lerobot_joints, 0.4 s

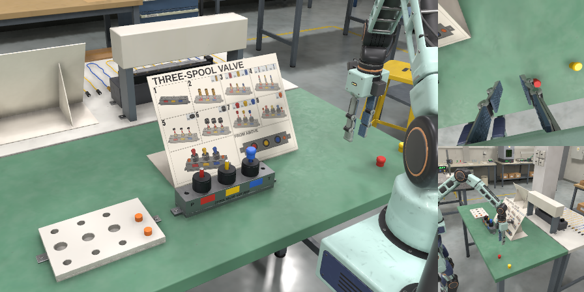R joints 31 45 -9 88 9 47 -43, 476 -333 107, 1 1 -100, 0 -100 -1, 44. Torso joints 444. Base. Camera -267 583 695, 74 -46 -50, -52 -86 2
{"j1.pos": 31.3, "j2.pos": 45.0, "j3.pos": -8.5, "j4.pos": 88.3, "j5.pos": 9.2, "j6.pos": 47.4, "j7.pos": -43.4, "grip.pos": 32, "t1.pos": 444.0, "forward.pos": 0.0, "left.pos": 0.0, "turn_left.pos": 0.0}

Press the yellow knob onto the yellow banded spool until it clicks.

{"j1.pos": 40.9, "j2.pos": 54.5, "j3.pos": -8.1, "j4.pos": 72.4, "j5.pos": 8.9, "j6.pos": 53.5, "j7.pos": -50.7, "grip.pos": 32, "t1.pos": 444.0, "forward.pos": 0.1, "left.pos": 0.1, "turn_left.pos": 0.0}
